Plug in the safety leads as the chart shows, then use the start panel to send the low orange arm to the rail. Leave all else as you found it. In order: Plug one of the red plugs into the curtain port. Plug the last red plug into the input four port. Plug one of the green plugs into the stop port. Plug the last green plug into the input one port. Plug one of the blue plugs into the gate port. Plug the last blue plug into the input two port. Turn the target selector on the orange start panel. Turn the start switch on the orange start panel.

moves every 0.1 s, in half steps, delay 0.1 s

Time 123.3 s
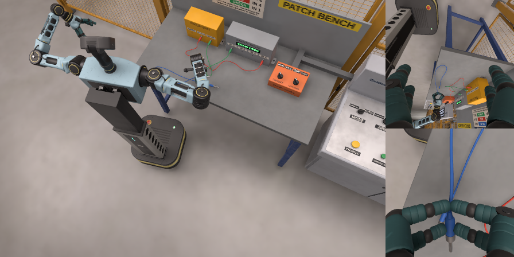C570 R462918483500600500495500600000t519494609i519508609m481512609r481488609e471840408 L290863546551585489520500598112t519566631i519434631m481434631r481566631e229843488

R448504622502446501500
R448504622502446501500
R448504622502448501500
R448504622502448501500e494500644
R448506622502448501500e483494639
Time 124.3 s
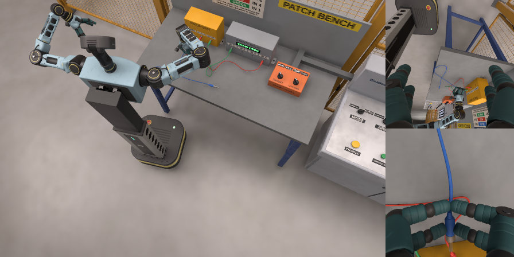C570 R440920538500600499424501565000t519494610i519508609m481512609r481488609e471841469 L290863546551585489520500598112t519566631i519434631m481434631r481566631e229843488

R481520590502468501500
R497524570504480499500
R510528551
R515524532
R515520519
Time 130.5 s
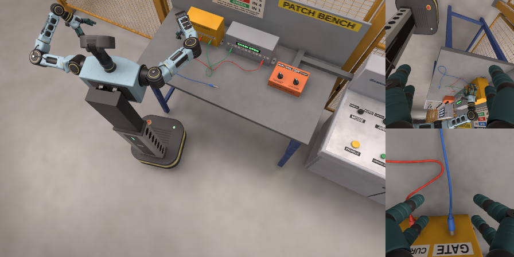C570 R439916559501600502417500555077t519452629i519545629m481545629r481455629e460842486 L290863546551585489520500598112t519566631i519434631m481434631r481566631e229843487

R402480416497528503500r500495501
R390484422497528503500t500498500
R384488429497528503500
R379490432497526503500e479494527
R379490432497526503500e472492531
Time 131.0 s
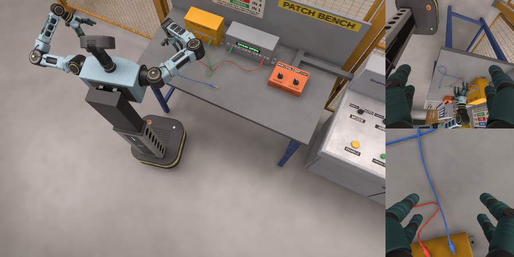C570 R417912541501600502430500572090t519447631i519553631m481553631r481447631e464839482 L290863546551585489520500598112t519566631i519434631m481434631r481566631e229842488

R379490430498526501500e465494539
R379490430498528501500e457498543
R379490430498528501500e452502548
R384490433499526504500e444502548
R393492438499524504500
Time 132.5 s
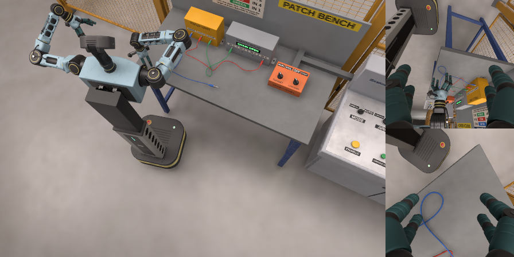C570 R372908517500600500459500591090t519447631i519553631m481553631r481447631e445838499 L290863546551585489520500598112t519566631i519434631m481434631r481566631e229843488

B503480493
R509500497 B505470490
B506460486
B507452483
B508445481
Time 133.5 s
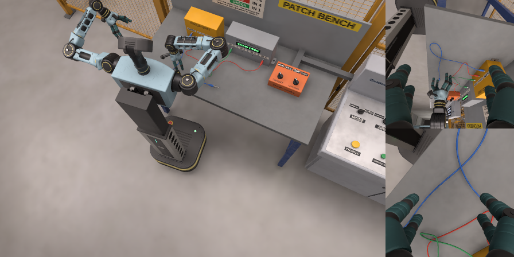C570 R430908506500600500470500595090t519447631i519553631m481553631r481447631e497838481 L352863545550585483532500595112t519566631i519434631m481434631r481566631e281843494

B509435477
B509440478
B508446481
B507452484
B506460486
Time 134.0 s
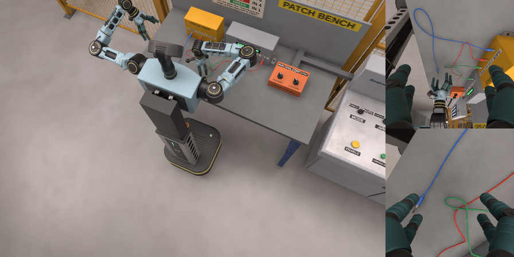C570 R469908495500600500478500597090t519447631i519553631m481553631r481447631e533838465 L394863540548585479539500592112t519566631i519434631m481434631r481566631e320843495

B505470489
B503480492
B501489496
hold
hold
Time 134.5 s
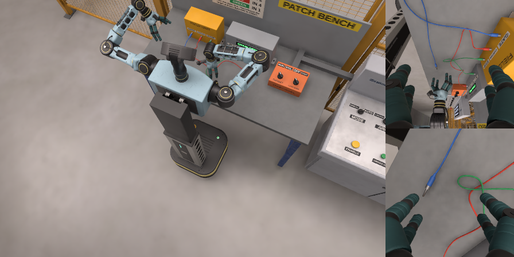C570 R483908490500600500481500598090t519447631i519553631m481553631r481447631e549838456 L410863537547585478542500591112t519566631i519434631m481434631r481566631e337843495

hold
hold
hold
hold
hold
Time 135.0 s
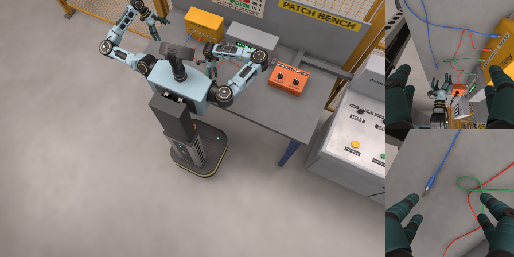C570 R482908490500600500481500598090t519447631i519553631m481553631r481447631e549838456 L409863538547585478542500591112t519566631i519434631m481434631r481566631e337843495

hold
hold
hold
hold
R501500496
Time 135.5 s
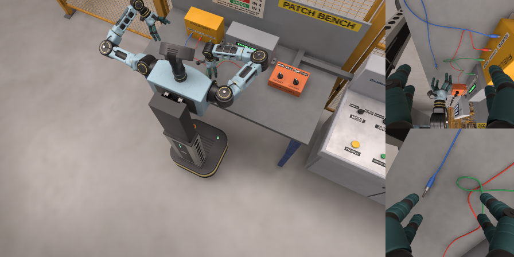C570 R482908490500600500481500598090t519447631i519553631m481553631r481447631e549838456 L409863538547585478542500591112t519566631i519434631m481434631r481566631e337843495

R499504491500506500500
R496512484500514500500
R494522473500524500500
R492532464500536500500
R491546455500548500500
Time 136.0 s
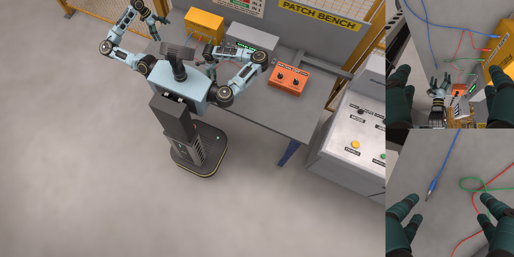C570 R481911487500600500490500600090t519447631i519553631m481553631r481447631e549839456 L409863538547585478542500591112t519566631i519434631m481434631r481566631e337843495

R488554450500554500500
R489554455499554502500
R489546461499548502500
R494536473500536500500
R496526480500524500500
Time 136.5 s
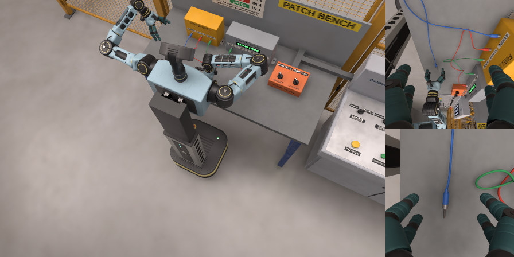C570 R479922479500600500529500596090t519447631i519553631m481553631r481447631e549847455 L409863537547585478542500591112t519566631i519434631m481434631r481566631e337843495

R499514489500514500500
Re502496501
hold
hold
hold
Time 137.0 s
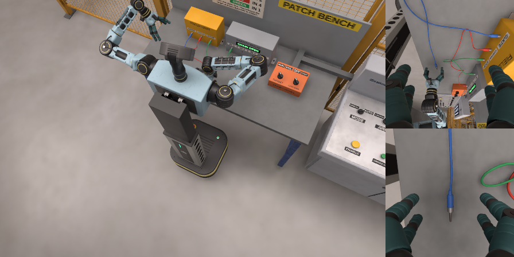C570 R478924477500600500537500593090t519447631i519553631m481553631r481447631e549849455 L409863537547585478542500591112t519566631i519434631m481434631r481566631e337843495

R499506498t500507500i500493500m500494500r500506500
R499514498t500513493i500487493m500488494r500512495
R498524499t500513491i500487491m500488493r500512494
R498530499t500518483i500482483m500484485r500515486
R498536499t500514486i500485485m500484484r500516484
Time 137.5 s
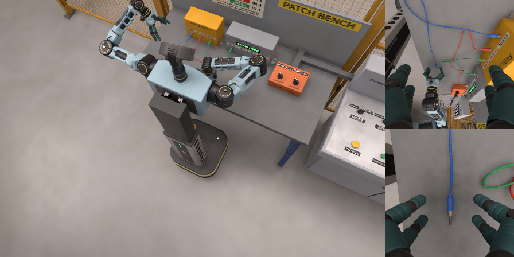C570 R478927477500600500537500593063t519460624i519540625m481542626r481458627e548850456 L409863537547585478542500591112t519566631i519434631m481434631r481566631e337843495

R498538499t500511489i500488488m500487487r500513486
R498536499t500507494i500492492m500491491r500509490
R499536498t500502497i500498497m500497496r500506494
R499534498t500503499i500498498m500498498r500502498
R501532498t500500499i500501500m500501500r500499500
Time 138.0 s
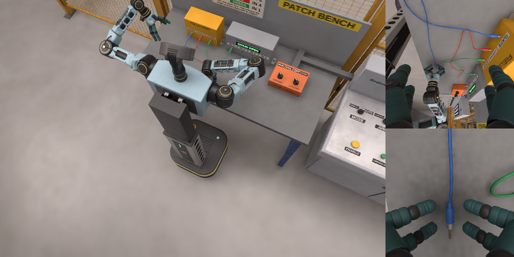C570 R477936478500600499537500593034t519475609i519525610m481526610r481475610e546854456 L409863537547585478542500591112t519566631i519434631m481434631r481566631e337843495

R501526496502500501500t500502499i500497499m500497499r500502500
R501518496t500501500i500498499m500498499r500502499
R501510498t500502500
Rt500504498i500495497m500495497r500506497
Rt500499500i500499500m500499500r500501500
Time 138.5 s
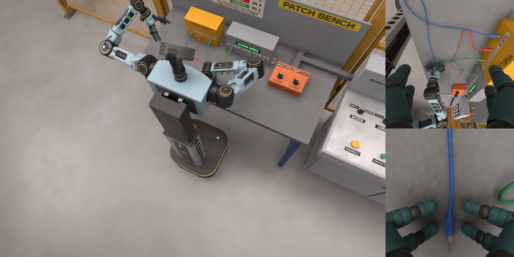C570 R477940478500600500537500593029t519478609i519523609m481524609r481477609e545857456 L409863537547585478542500591112t519566631i519434631m481434631r481566631e337843495

Ri500501500
Rt500504501i500496501m500496501r500504501
Rt500504500
Rt500505500m500495500r500505500
Rt500505500i500495500m500495500r500505500
Ri500495500m500495500r500505500
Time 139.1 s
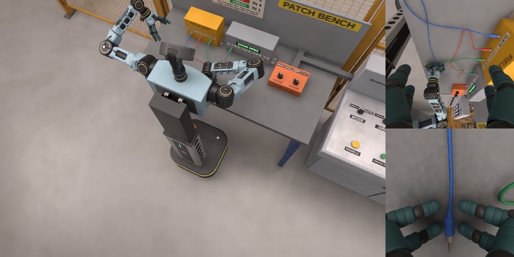C570 R477940478500600500537500593020t519482609i519518609m481518609r481482609e545858456 L409863537547585478542500591112t519566631i519434631m481434631r481566631e337843495

Rt500505500i500495500m500495500r500505500
Rt500505500i500495500m500495500r500505500
Rt500505501i500495501m500500499r500500499
Rt500505500i500495500m500500499r500499499
Rt500505500i500495500
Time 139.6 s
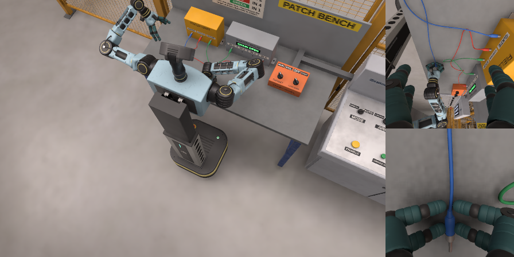C570 R477940478500600500537500593006t519489609i519511609m481514610r481487610e545857456 L409863537547585478542500591112t519566631i519434631m481434631r481566631e337843495

Rt500505500i500495500
Rt500505500i500495500
R501500496i500494499
Rt500503498i500496497m500497499r500503499
Rt500505496i500493495m500493497r500507497
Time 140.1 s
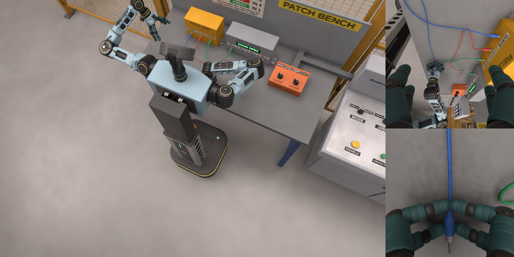C570 R477940478500600500537500593000t519494611i519508611m481514609r481486609e545857456 L409863537547585478542500591112t519566631i519434631m481434631r481566631e337843495

Rt500506494i500491492m500491495r500509495
Ri500491493
hold
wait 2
R501494498
R501484498
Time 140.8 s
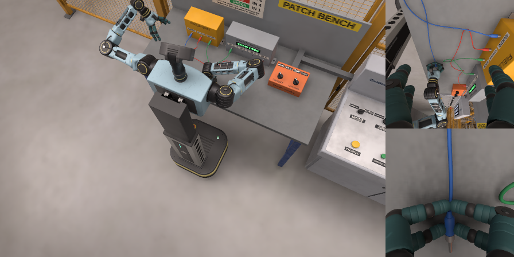C570 R477940478500600500537500593000t519494610i519507610m481512609r481488609e545858456 L409863537547585478542500591112t519566631i519434631m481434631r481566631e337843495

R501462498
R501444498e510468503
R501440498e510466503
R501446496e508470502
R501466496e504482501
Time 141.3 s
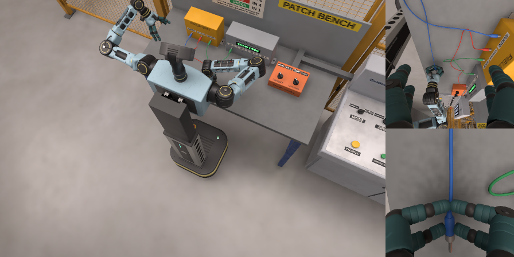C570 R477932478500600501537500593000t519494610i519507610m481512609r481488609e547853456 L409863537547585478542500591112t519566631i519434631m481434631r481566631e337843495

hold
hold
hold
R506492495500494500500
R509484492500486500500
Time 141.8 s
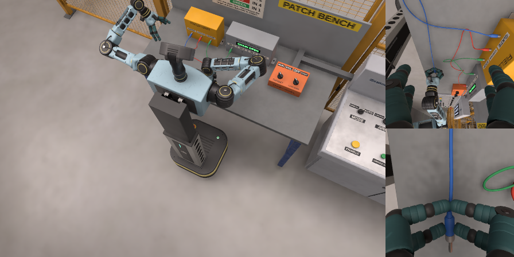C570 R477928478500600500537500593000t519494610i519507610m481512609r481488609e547851456 L409863538547585478542500591112t519566631i519434631m481434631r481566631e337843495

R516472488500472500500
R525464487500460500500
R535458490500450500500
R541458496500442500500
R551468509500440500500
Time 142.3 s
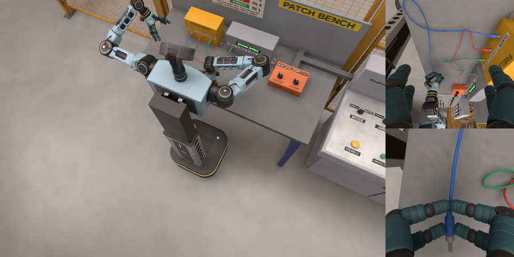C570 R482921476500600500511500599000t519494610i519507610m481512609r481488609e552846453 L409863537548585478542500591112t519566631i519434631m481434631r481566631e337843495

R559482524500438500500e528464469
R569494540500438500500e521474471
R572502551500438500500
R575506556501438498500
R577508557501436498500
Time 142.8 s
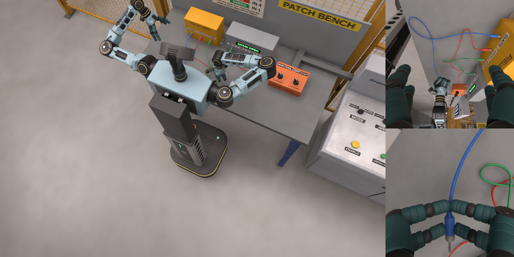C570 R496918484499600500464500593000t519494610i519507610m481512609r481488609e558839446 L409863538547585478542500591112t519566631i519434631m481434631r481566631e337843495

R577508555501436498500
R577508555500438500500
R575508556502440501500
R573510556502442501500e500500500
R563516553502452499500e496500507
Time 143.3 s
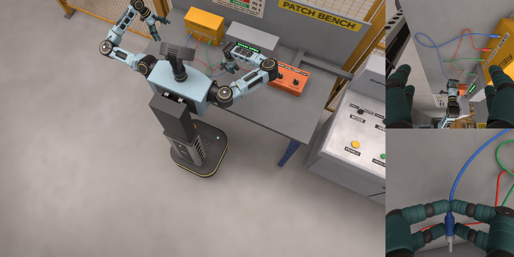C570 R513920497499600499425500567000t519494610i519507610m481512609r481488609e560839442 L409863537547585478542500591112t519566631i519434631m481434631r481566631e337843495

R554520550502462499500
R542526542501476498500
R531528537
R519524527
R512516516
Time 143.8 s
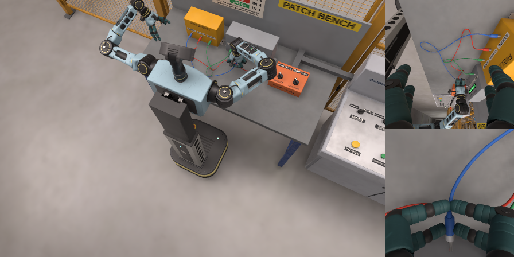C570 R523926507499600498413500548000t519494610i519507610m481512609r481488609e558841445 L409863538547585478542500591112t519566631i519434631m481434631r481566631e337843495

R506508508502500499500
hold
hold
hold
R502498501
R503498505502500501500t500508493i500488490m500489492r500511492
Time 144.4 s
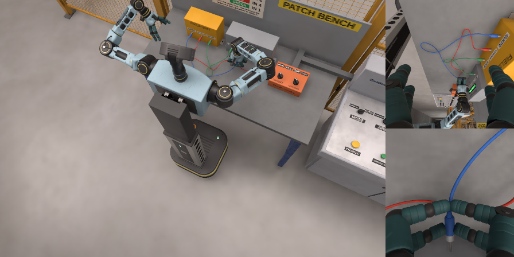C570 R524927509500600499412500548000t519494610i519507610m481512609r481488609e557843447 L409863537547585478542500591112t519566631i519434631m481434631r481566631e337843495

R505498512t500511490i500484486m500485488r500515488
R505498516
R507498519
R507498519
R509498517502500499500
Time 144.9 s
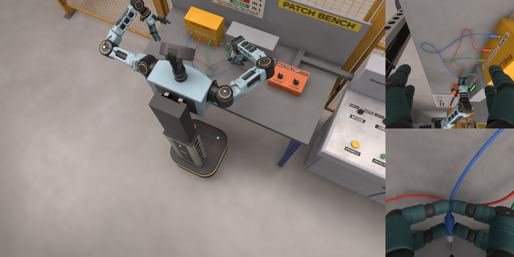C570 R525927512500600500412500548000t519494609i519506609m481511608r481489608e556843448 L409863538547585478542500591112t519566631i519434631m481434631r481566631e337843495

R510498516
R512498516
R513498519
R514500521
R516500524
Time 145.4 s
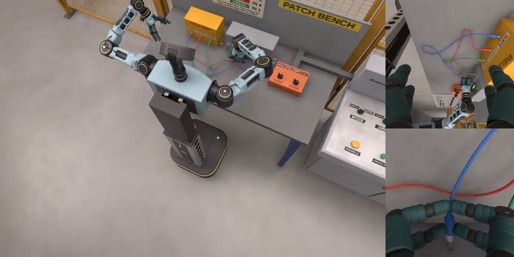C570 R527927517500600500412500548000t519494609i519506609m481511608r481489608e554844450 L409863537547585478542500591112t519566631i519434631m481434631r481566631e337843495

R515500526
R517500526
R516500524502500499500
R516500524
hold
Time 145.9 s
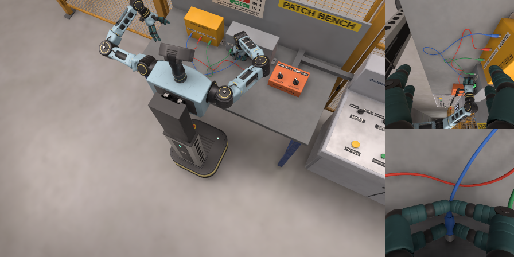C570 R529927521500600501412500548000t519494609i519506609m481511608r481489608e552845453 L408863537548585478542500591112t519566631i519434631m481434631r481566631e337843495

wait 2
Rt500510492i500486488m500487490r500513490
Rt500508494i500488491m500490493r500510493
Rt500506496i500491494m500493495r500507496
R504500499t500504497i500494496m500496497r500504497e499490502
R499500491e506492494
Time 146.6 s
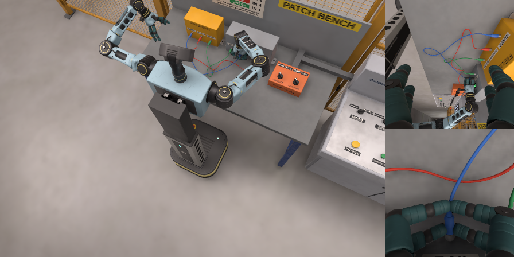C570 R530927522501600502412500548000t519494609i519507609m481511608r481488608e551846453 L408863537548585478542500591112t519566631i519434631m481434631r481566631e337842495

R499500489t500505496i500493495m500495496r500506496e506492495
Ri500492495m500494496
Rt500506496i500492494m500493496r500507496
Ri500491494
Rt500507495i500490493m500492495r500508495
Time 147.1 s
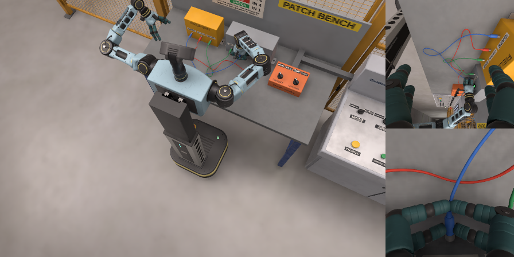C570 R530927522501600502412500548000t519494609i519507609m481512608r481488608e552844453 L409863538547585478542500591112t519566631i519434631m481434631r481566631e337843495

R500500494t500506495
Rt500501497i500497496m500497497r500504497
R501500496t500490499i500508499m500505499r500495500
R500500494t500485500i500516500m500512501r500489501
R500496494t500483500i500517500m500512501r500488501
R498488493t500490500
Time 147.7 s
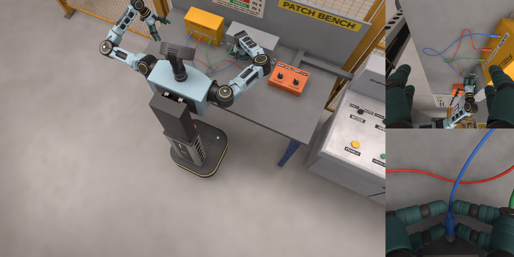C570 R530927522501600501412500548011t519486609i519513608m481516608r481484608e552844453 L409863537547585478542500591112t519566631i519434631m481434631r481566631e337843494

R499474491i500505500m500504500r500496500
R498460480t500489508i500512508m500512508r500488508
R497446463502500501500t500481519i500524522m500524522r500476522
R495438440t500475520i500523520r500477520
R497436420502500499500t500486510i500510508m500510508r500490508
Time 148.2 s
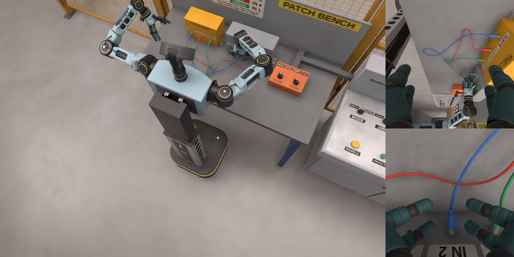C570 R529921519501600502412500548050t519467618i519533618m481533618r481467618e555841450 L409863538547585478542500591112t519566631i519434631m481434631r481566631e337843495

R508440406502500499500t500491505i500508504m500508504r500492504
R522450400502500499500t500485502i500517502m500517502r500483502e546468410
R546460403502500499500t500485502i500519503m500520503r500480503e540474403
R565470409502500499500t500487500i500515501m500515501r500485501
R583478414502500499500
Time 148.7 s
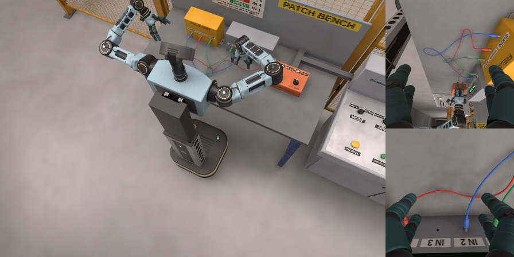C570 R532909500502600505412500548103t519440631i519559631m481559631r481441631e565833431 L409863537548585478542500591112t519566631i519434631m481434631r481566631e337842494

R594480418501500498500
R600484420501500498500
R602484420501500496500
R602484420503500497500
R602486420503500497500
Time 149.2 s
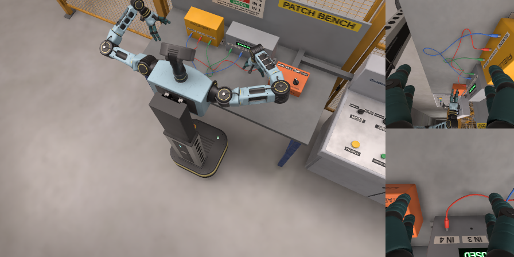C570 R552904482503600508412499548112t519434631i519566631m481566631r481434631e570835405 L409863537547585478542500591112t519566631i519434631m481434631r481566631e337843495

R602486420503500497500
R602486420
R602484420501500496500
R601484422503500497500
R593486428504500495500
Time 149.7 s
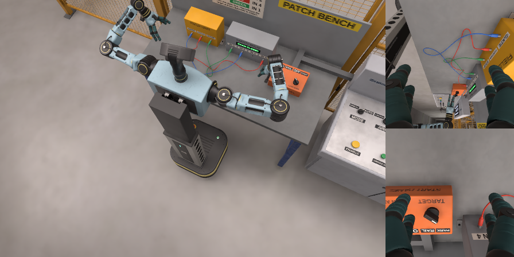C570 R574901465505599511412499548112t519434631i519566631m481566631r481434631e566839383 L409863537547585478542500591112t519566631i519434631m481434631r481566631e337843495

R583488433
R564490448501502496500
R545492463
R525496480
hold
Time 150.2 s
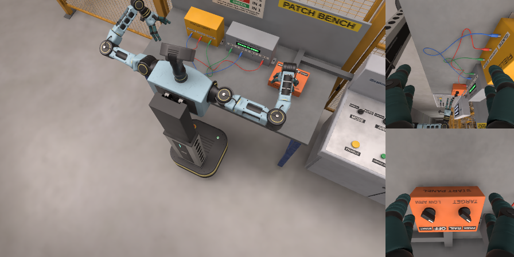C570 R591898453507599513412499548112t519434631i519566631m481566631r481434631e561841373 L409863537547585478542500591112t519566631i519434631m481434631r481566631e337843495

hold
hold
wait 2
R496498499
hold
hold
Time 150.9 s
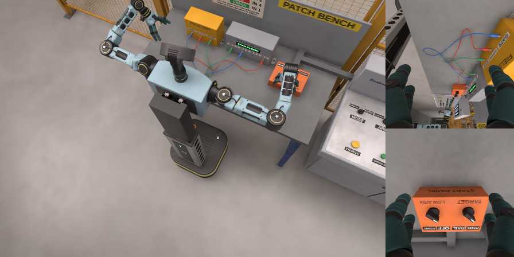C570 R592898452507599513412500548112t519434631i519566631m481566631r481434631e561841373 L409863537547585478542500591112t519566631i519434631m481434631r481566631e337843495

hold
R497504510500490500500t500506500i500494500m500494500r500506500
R497510522498478501500t500513500i500488500m500488500r500512500
R497520543493460502500t500512500i500488500m500489500r500512500
R498528562489444503500t500512500i500489500m500489500r500511500
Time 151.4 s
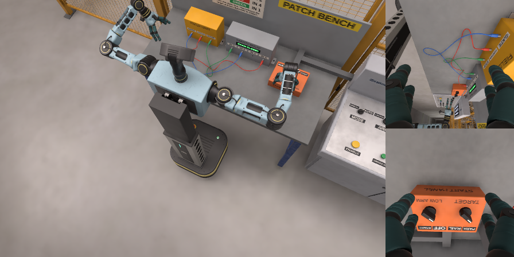C570 R592899454506599513409500541099t519443631i519558631m481558632r481442631e562841375 L409863537547585478542500591112t519566631i519434631m481434631r481566631e337843495

R496534576487432502500t500512499i500489500m500489500r500511500e536478595
R494536580487428502500t500512493i500488496m500489498r500511496e531474604 Le498494499
R493536577487430500500t500513487i500489491m500490493r500511492e522478605
R494538569490436499500t500516483i500485485m500488486r500515485e514488596
R494544553492450498500t500513486i500485484m500484483r500515484e508500578
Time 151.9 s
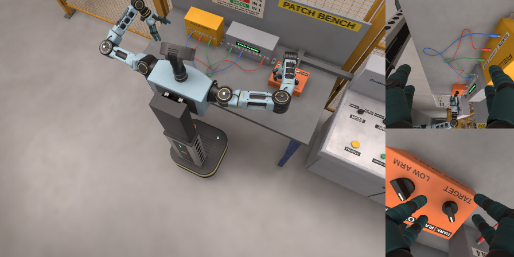C570 R591907471499600503400499491062t519463622i519541626m481542628r481459627e569836395 L409863537547585478542500591112t519566631i519434631m481434631r481566631e337842495

R496550534497466497500t500510491i500488487m500487486r500512487e503504557
R497550516499482498500t500503497i500491491m500490490r500509491
R499546504t500502498i500494495m500493494r500507495
R499534498t500503498i500498497m500498497r500502497
R501524498i500498499m500498498r500502498
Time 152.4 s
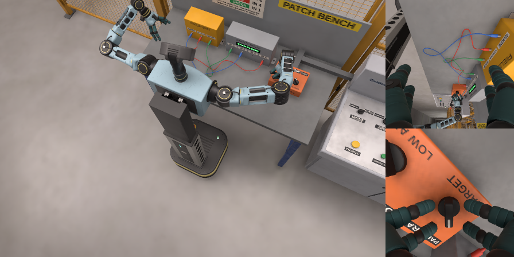C570 R591918477499600500404499471034t519475610i519525610m481525611r481475611e570837407 L409863537547585478542500591112t519566631i519434631m481434631r481566631e337843494

Rt500501499i500499499
R499504498t500503498i500494497m500494497r500505497
R499500498t500505501i500495500m500496500r500505500
Rt500504500i500495500m500495500r500505500
Rt500504501i500496501m500496501r500504501
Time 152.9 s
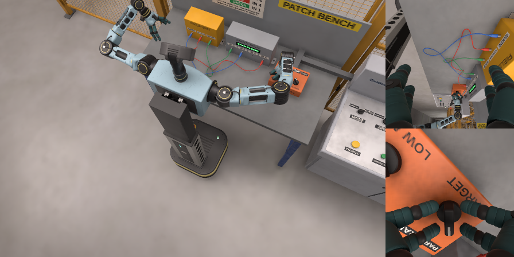C570 R591920477500600500404500472024t519480609i519520608m481521609r481480608e570838408 L409863537547585478542500591112t519566631i519434631m481434631r481566631e337842494

Rt500505500i500495500m500495500r500505500
Rt500505500i500495500m500495500r500505500
Rt500505500i500495500m500495500r500505500
Rt500505500i500495500m500495500r500505500
Rt500500501i500495500m500495500r500505500
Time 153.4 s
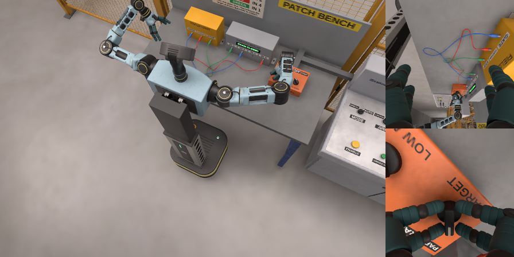C570 R591920477500600500404500472011t519487609i519514609m481514609r481486609e570838408 L409863537547585478542500591112t519566631i519434631m481434631r481566631e337842495

Rt500501499i500498499m500498499r500502499
Rt500504496i500494495m500494495r500506495
Rt500508494i500490492m500491492r500510492
Ri500490492m500490492r500511491
Rr500510493
Rm500491494
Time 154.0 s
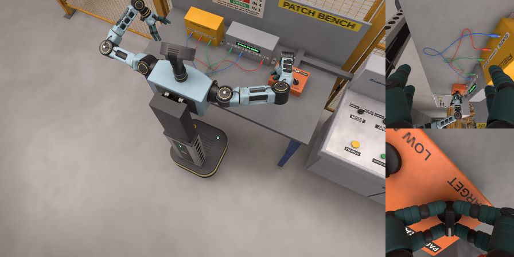C570 R591921477500600500404500472006t519489608i519511608m481511608r481489608e570838408 L409863537547585478542500591112t519566631i519434631m481434631r481566631e337842494

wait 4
R497494497
hold
hold
hold
R497494497500516500500
R497494497500532500500
R497494497500554500500
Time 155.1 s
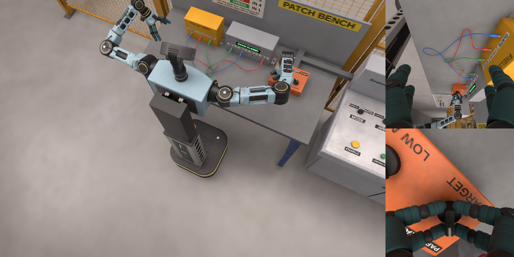C570 R591920477500600500403500476006t519488608i519511608m481511608r481489608e570838408 L409863537547585478542500591112t519566631i519434631m481434631r481566631e337843494

R497494497500570500500
R499494498500584500500
R499494498500590500500e501496504
R499494498500594500500
R499496498500594500500
